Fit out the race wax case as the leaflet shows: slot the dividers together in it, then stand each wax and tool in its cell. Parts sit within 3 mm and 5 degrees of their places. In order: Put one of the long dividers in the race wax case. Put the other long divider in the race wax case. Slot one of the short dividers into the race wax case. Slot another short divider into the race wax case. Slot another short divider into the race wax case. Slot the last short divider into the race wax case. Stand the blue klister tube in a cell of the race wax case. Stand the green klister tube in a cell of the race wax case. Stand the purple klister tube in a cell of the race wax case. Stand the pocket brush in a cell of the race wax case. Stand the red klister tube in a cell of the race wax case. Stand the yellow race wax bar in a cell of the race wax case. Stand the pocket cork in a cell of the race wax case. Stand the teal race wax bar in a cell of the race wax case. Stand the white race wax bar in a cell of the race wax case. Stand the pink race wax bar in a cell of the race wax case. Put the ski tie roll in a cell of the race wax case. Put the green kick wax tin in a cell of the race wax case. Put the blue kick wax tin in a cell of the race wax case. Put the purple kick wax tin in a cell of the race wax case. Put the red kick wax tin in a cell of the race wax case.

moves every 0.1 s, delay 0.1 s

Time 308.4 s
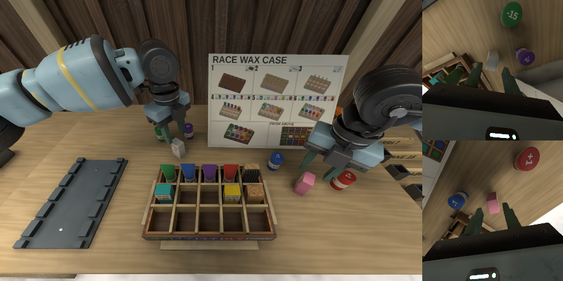C547 R563585299500600501582501442043e630530261 L472585331500600500560500580043e405536291 E500547

hold
L500508500500503500500
L500516499500506500500
L500520499
L500519500
L500515500
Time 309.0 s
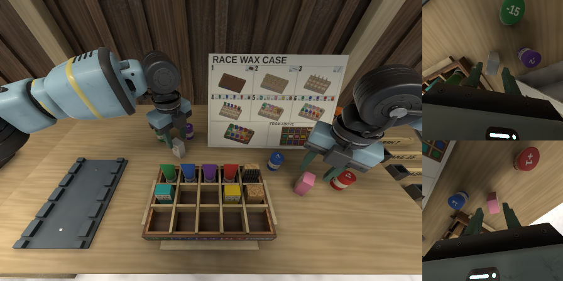C547 R563585299500600501582501442043e630530261 L472591330500600500564500577043e405539291 E500547

L500510500
hold
L500501500
L500500500500500500480
hold
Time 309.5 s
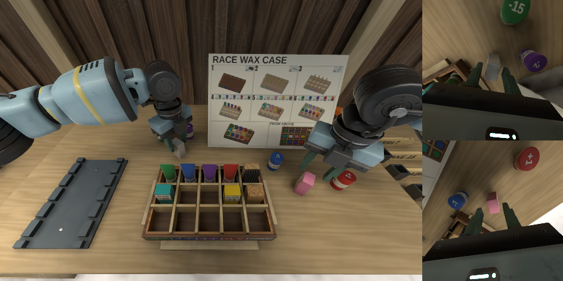C547 R563585299500600501582501442043e630530261 L472595330500600500564500577039e405542291 E500547

hold
hold
L500500500500500500496
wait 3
L500495500
L500487500
L500474499500498500500e501484500
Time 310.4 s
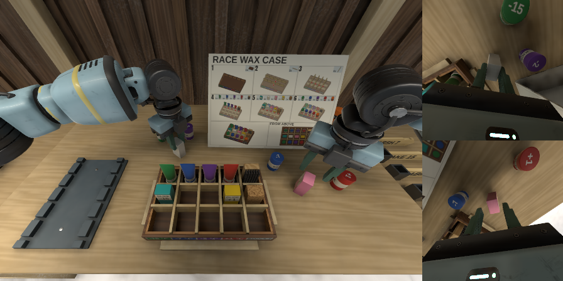C547 R563585299500600501582501442043e630530261 L472594330500600500564500577025e405541291 E500547

L501463496500495500500e502478500
L505455486500488500500e500476498
L508452474500481500500e499475497
L511458462500478500500e499476496
L513469453499477501500e499480496
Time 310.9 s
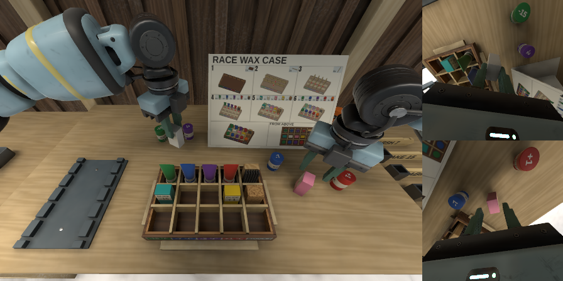C547 R563585299500600501582501442043e630531261 L474572323500600501546499589025e405531290 E500547

L515479448499477501500e501483497
L516489446500478500500e503487498
L515505450500479500500e505493500
L513520457499482500500e505500502
L509530472499489500500
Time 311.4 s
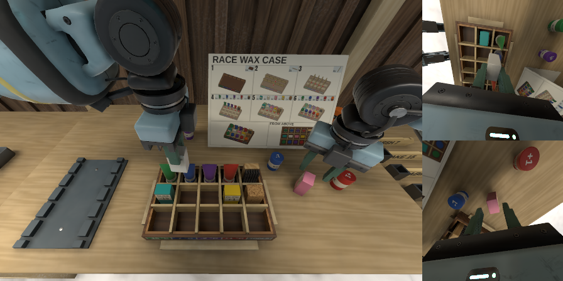C547 R563585299500600501582501442043e630530261 L482566295499600501507499600025e406522289 E500547

L504533487
L501527496
L500519499
L500510500
L500503500
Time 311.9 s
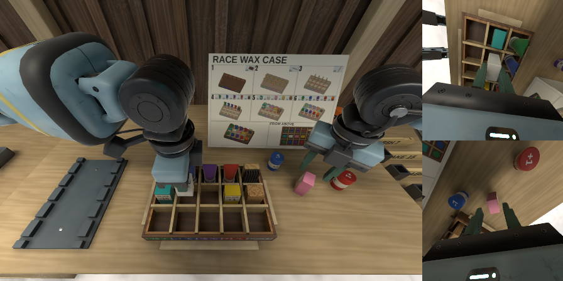C547 R563585299500600501582501442043e630530261 L484580290500600500500500600025e407528291 E500547

hold
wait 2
R499508498 L501508500500500499500
R498515496499499499500 L501517499
R498518498 L501522499
R499517500 L501522500
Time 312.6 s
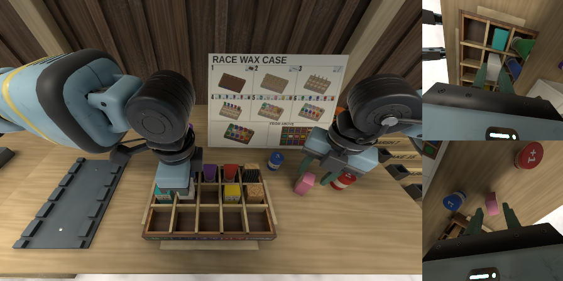C547 R562589298500600500582499443043e630532262 L484585289500600500501500600025e406531291 E500547

R500514500 L500519500
R500510499500500500480 L500514500
L500508500
R500501500 L500504500500500500511
R500500500500500500496
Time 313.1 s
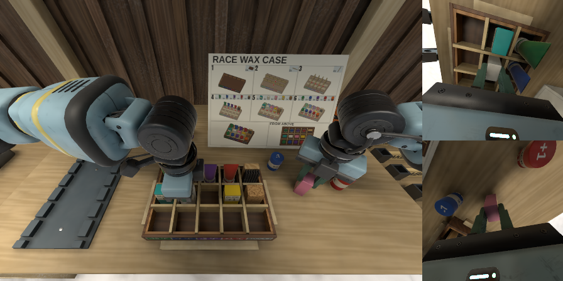C547 R562594298501600500582499443026e630534262 L484592289501600500500500600026e407536292 E500547

L500501500
hold
hold
hold
R500494500 L500489500e498490499
R500486500 L499477501
